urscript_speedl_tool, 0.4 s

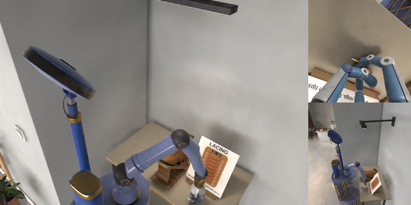R 288 1374 922, 0 100 0, -78 0 62, 13, tips 0 27 99, 8 3 133, -8 3 133. Base. Camera 2174, 1 57 82, 100 -2 0

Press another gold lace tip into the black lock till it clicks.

speedl(in_tool([0.000, 0.001, -0.006, 0.00, 0.00, 0.00]), a=5)
rq_move(255)
set_thumb([0.000, 0.000, 0.000])
set_index([0.000, 0.000, 0.000])
set_middle([0.000, 0.000, 0.000])
set_base([0.000, 0.000, 0.000])
